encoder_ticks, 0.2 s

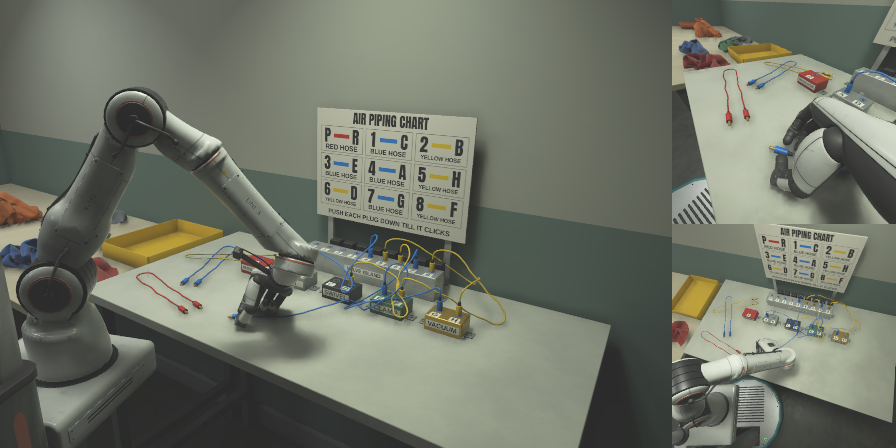R joints 63 23 119 -112 -81 104, 353 -232 -2, -14 47 -87, 96 29 0, 9, tips 25 45 154, 25 89 156, 9 61 106, -14 57 94, -30 56 84. Torso joints 471. Base. Camera -664 -718 596, 93 22 -30, 24 -97 1
2766,2308,3399,779,1125,3234,9,25,45,154,25,89,156,9,61,106,-14,57,94,-30,56,84,471,0,0,2048

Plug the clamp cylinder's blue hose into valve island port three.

2766,2313,3400,778,1130,3229,7,24,47,155,25,86,157,9,61,106,-14,57,93,-31,56,84,471,0,0,2048
